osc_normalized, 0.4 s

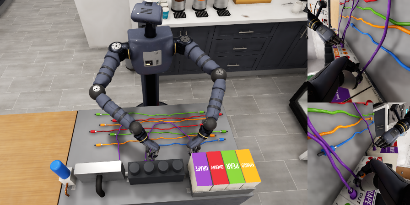R 696 -94 924, 60 -17 -78, 6 98 -17, 0, tips 18 41 124, 17 58 127, 6 46 62, -10 44 56, -22 42 51. L 719 160 922, 62 7 -78, 11 98 17, 0, tips 16 -44 122, 17 -62 125, 6 -45 63, -10 -43 56, -22 -42 51. Base. Camera 1160 -130 2052, -61 8 -79, 15 99 -2

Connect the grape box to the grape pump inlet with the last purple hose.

[-0.060, 0.044, -0.033, -0.004, 0.007, -0.016, 1.00, 0.000, 0.000, 0.000, 0.000, 0.000, 0.000, 0.000, 0.000, 0.000, 0.000, 0.000, 0.000, 0.000, 0.000, 0.000, -0.051, -0.027, -0.035, 0.005, 0.009, 0.017, 0.99, 0.000, 0.000, 0.000, 0.000, 0.000, 0.000, 0.000, 0.000, 0.000, 0.000, 0.000, 0.000, 0.000, 0.000, 0.000, 0.006, 0.000, -0.002]
